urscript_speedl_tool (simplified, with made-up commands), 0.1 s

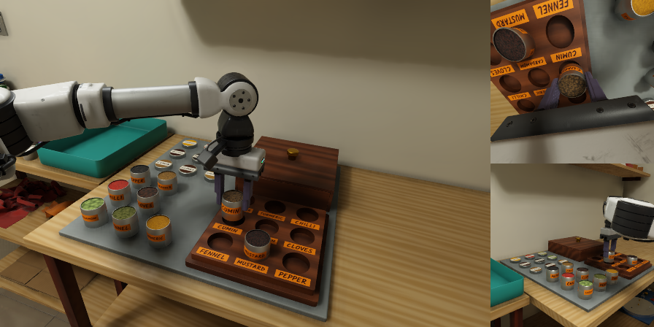R -8 359 495, 0 100 0, -95 0 32, 47. Base. Camera 1302, 2 48 88, 100 -5 0

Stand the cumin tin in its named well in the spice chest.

speedl(in_tool([0.005, -0.008, 0.002, 0.00, 0.00, 0.00]), a=5)
rq_move(187)
set_base([0.000, 0.000, 0.00])
